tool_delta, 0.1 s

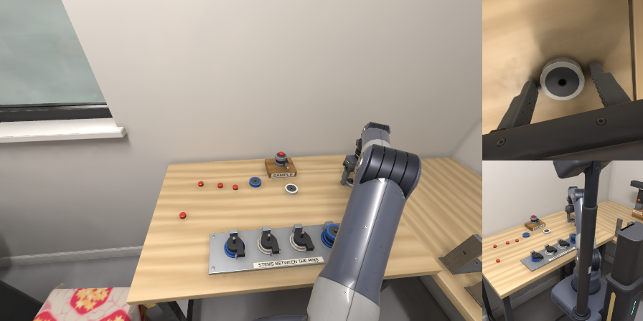R 455 568 582, 0 100 -1, 100 0 8, 67. Base. Camera 584, 0 62 78, 100 0 0

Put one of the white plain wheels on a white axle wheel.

R500499500500500500460
